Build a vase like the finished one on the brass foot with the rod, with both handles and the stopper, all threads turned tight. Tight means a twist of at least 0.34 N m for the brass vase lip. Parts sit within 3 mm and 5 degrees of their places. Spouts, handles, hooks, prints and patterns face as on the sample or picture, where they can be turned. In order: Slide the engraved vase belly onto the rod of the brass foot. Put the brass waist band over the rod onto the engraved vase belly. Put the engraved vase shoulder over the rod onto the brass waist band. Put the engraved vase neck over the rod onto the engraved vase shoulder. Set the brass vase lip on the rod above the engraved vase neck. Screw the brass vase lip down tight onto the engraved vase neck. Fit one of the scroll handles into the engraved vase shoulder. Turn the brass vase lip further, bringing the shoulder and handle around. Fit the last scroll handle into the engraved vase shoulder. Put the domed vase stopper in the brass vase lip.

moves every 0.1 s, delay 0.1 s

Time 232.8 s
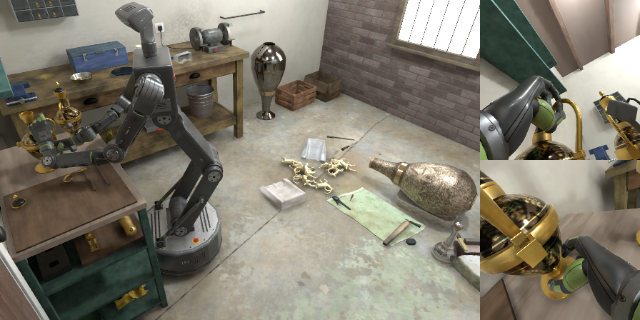C536 R262736585454546424415501553060t515509624i524584626m506585625r490540566l479539560e339706676 L274683592456488589498599512000t518457604i518439608m506455563r490457556l478458550e364704554

hold
R500499500
Rt500506500i500496500m500495500
hold
Rt500506500i500496500m500495500
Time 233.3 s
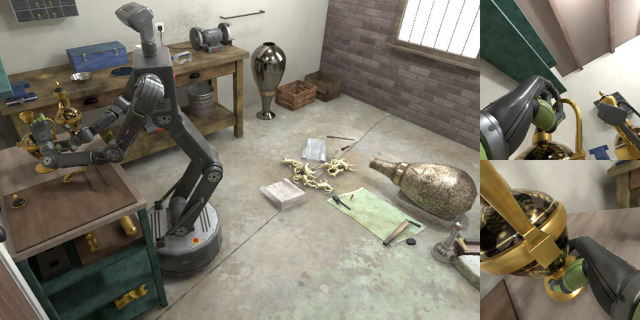C536 R261736583454546424415501553055t515512624i524582626m506582625r490540566l479539560e339705673 L274683592456488589498599512000t518457604i518439608m506455563r490457556l478458550e364704554

Rt500504500i500495500m500495500
Rt500504500i500495500m500495500
Ri500494500m500495500
Rt500504500i500494500m500495500
Rt500499500i500494500m500495500
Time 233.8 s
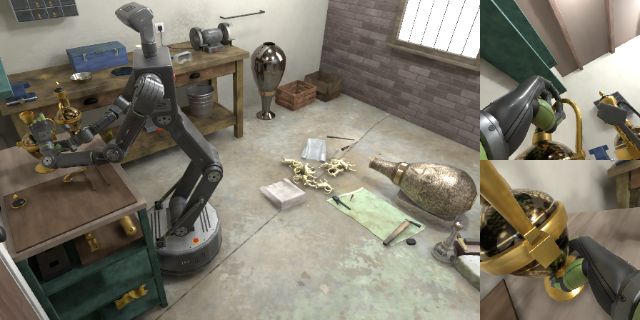C536 R261736583454546424415501553042t515517624i524574626m506575625r490540566l479539560e339705673 L274683592456488589498599512000t518457604i518439608m506455563r490457556l478458550e364704554

Ri500494500m500495500
Ri500493500m500498500
Rt500508499i499495499m500496499r500500499l500500499
Rt502527494i498488496m499489496r500500497l500500498
Rt504541486i497481493m499482492l501500497
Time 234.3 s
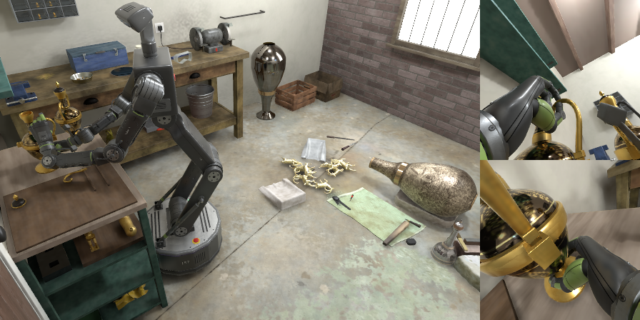C536 R261736583454546424415501553037t515517624i524568626m506570625r490540566l479539560e339705673 L274683592456488589498599512000t518457604i518439608m506455563r490457556l478458550e364704554

Ri498480493r500500497
Rt504540485i497478492m500480492r500500497l501501497
Rt504540485i497477492r500500497
Rt504541485r500500497l501500498
Rt504543483i497476491m499478491r500500497l500500498
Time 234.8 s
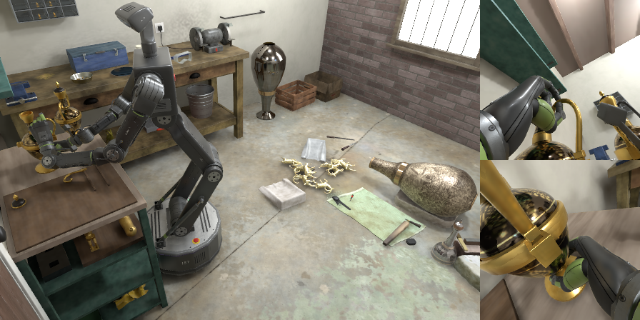C536 R261736583454546424415501553034t515520624i524568625m506569625r490540561l479540555e339705673 L274683592456488589498599512000t518457604i518439608m506455563r490457556l478458550e364704554

Rt504544482i496475491l500500498
Rr500501497l500500498
Ri496476491l500501498
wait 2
R501503501r499501499l500501499
R501505501
R501506501
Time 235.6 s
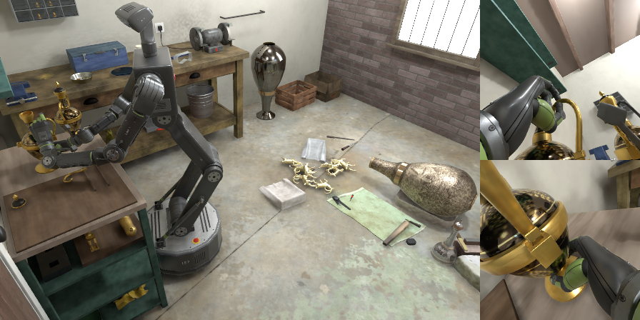C536 R261736583454546424415501552034t515520624i523568625m505569625r490541557l478541552e339705673 L274683592456488589498599512000t518457604i518440608m506455563r490457556l478458550e364704554

Rr500502499
R500505501500501499500
hold
hold
L502512502
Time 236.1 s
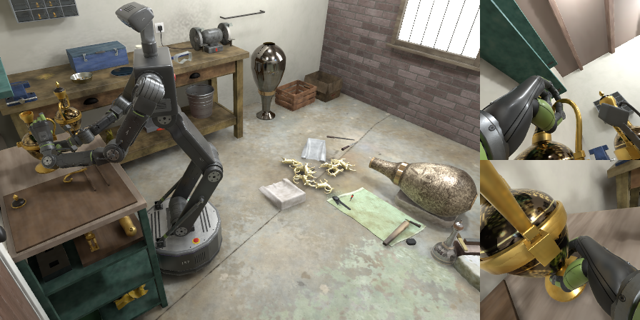C536 R261736583453545424415500553034t515520624i523568625m505569625r490543556l478541551e339706673 L274683592456488589498599512000t518457604i518440608m506455563r490457556l478458550e364704554

L502513502
L502514502
L501515501
L501516501
L501516502
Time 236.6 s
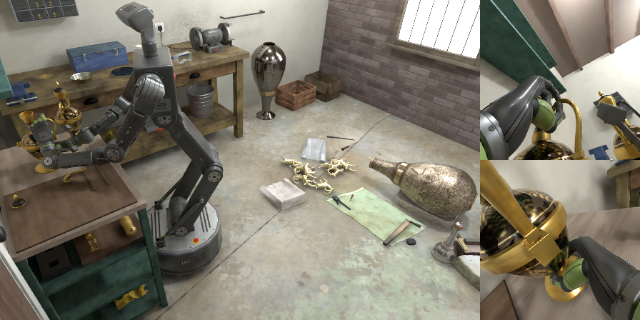C536 R261736583453545424415500553034t515520624i523568625m505569625r490543556l478541551e339706673 L274684592456488589498599512000t518457604i518439608m506455563r490457556l478458550e364704554

L502515502
Li506527482
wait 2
L501515501
L501517501
hold
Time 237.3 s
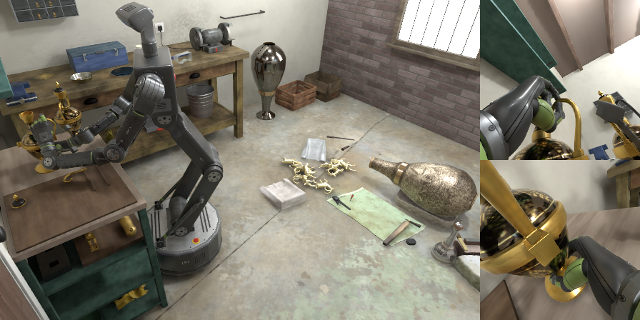C536 R261736583453545424415500553034t515520624i523568625m505569625r490543556l478541551e339706673 L274684592456488589498599512000t517456604i518437608m506455563r490457556l478458550e364704554

hold
hold
hold
L501510502t503488489i507530481
L500507502t501499500
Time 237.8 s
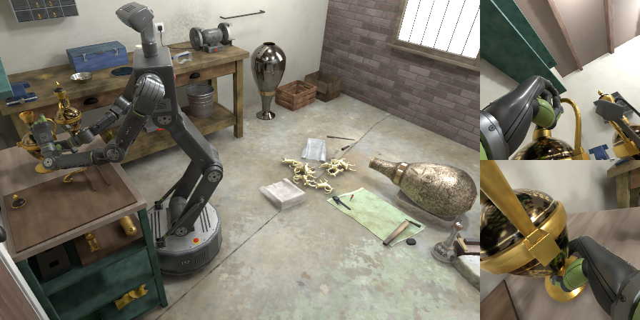C536 R261736583453545424415500553034t515520624i523568625m505569625r490543556l478541551e339706673 L274685592456488589497599512000t520444594i517437610m506455563r490457556l478458550e364704554

L499506502t500503505
L499505502i506524482
L500505501t500501502
L500506501t501496500i506524482
hold
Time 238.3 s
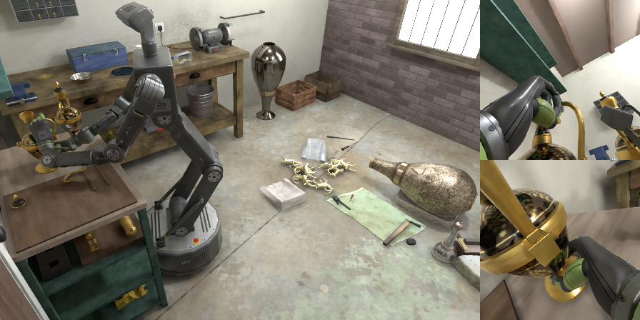C536 R261736583453545424415500553034t515520624i523568625m505569625r490543556l478541551e339706673 L274682592456489589498599512000t520445595i519447607m506455563r490457556l478458550e364704554

R500500500500500500500 L500500500500500500500
Lt500495500i505523481
hold
Li505522481
Rt504545482 Lt501494501
hold
L502503500t501494500
